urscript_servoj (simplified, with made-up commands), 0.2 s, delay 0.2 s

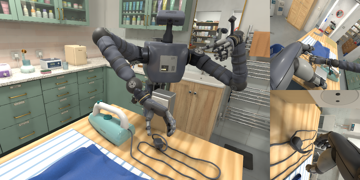R joints -58 137 31 100 75 3 -31, 639 -218 96, 74 -9 -67, 6 100 -7, 64, tips 15 7 125, 21 86 125, 4 86 125, -12 87 122, -27 89 109. L joints 61 32 -15 124 -102 82 -91, 452 56 403, -12 -92 -37, -99 11 3, 96, tips 15 12 123, 21 -106 124, 4 -106 125, -13 -107 122, -28 -104 102. Torso joints 673. Camera 1126 -423 468, -92 18 -36, 17 98 6
right: servoj([-1.0173, 2.3915, 0.5344, 1.7502, 1.3170, 0.0479, -0.5424])
right: rq_move(84)
right: set_thumb([0.015, 0.007, 0.125])
right: set_index([0.021, 0.086, 0.125])
right: set_middle([0.004, 0.086, 0.125])
right: set_ring([-0.012, 0.087, 0.122])
right: set_little([-0.027, 0.089, 0.109])
left: servoj([1.0625, 0.5515, -0.2636, 2.1578, -1.7741, 1.4237, -1.5957])
left: rq_move(0)
left: set_thumb([0.015, 0.012, 0.123])
left: set_index([0.021, -0.106, 0.124])
left: set_middle([0.004, -0.106, 0.125])
left: set_ring([-0.013, -0.107, 0.122])
left: set_little([-0.028, -0.104, 0.102])
set_torso([0.673])

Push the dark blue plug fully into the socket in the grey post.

right: servoj([-0.9841, 2.4286, 0.4474, 1.7573, 1.0413, 0.1456, -0.2339])
right: set_thumb([0.015, 0.008, 0.125])
right: set_index([0.021, 0.087, 0.125])
left: servoj([1.0612, 0.5516, -0.2639, 2.1586, -1.7749, 1.4232, -1.5960])
